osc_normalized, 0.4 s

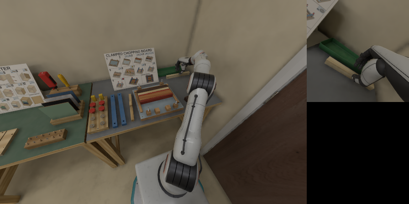R 805 -416 60, 26 -1 -96, 96 0 26, 29, tips 21 42 177, 34 92 178, 9 92 178, -14 57 94, -30 55 85. Base. Head -19 47. Camera 17 128 596, 65 -22 -73, -33 -94 0

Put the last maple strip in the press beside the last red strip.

[0.003, 0.001, -0.159, 0.000, 0.000, 0.000, 0.62, -0.001, 0.027, -0.001, 0.000, -0.014, 0.000, 0.000, -0.013, 0.000, 0.000, 0.000, 0.000, 0.000, 0.000, 0.000, 0.000, 0.000, 0.000, 0.000, 0.000]
